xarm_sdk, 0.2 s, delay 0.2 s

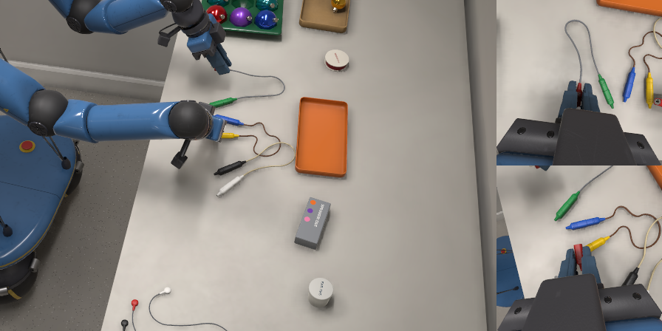R 709 -102 48, 7 61 -79, 99 -10 1, 13. L 696 77 67, 50 3 -86, 7 -100 0, 12. Camera 949 -1210 1398, -8 60 -79, 97 22 7
right.set_servo_cartesian([709.3, -102.1, 48.0, 179.3, -37.8, 84.6])
right.set_gripper_position(117)
left.set_servo_cartesian([695.7, 76.6, 67.3, 179.8, -30.1, 3.9])
left.set_gripper_position(108)

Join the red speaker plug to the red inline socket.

right.set_servo_cartesian([708.6, -101.3, 48.7, 178.4, -38.7, 86.3])
right.set_gripper_position(0)
left.set_servo_cartesian([695.7, 76.5, 67.3, 179.8, -30.2, 3.8])
left.set_gripper_position(0)
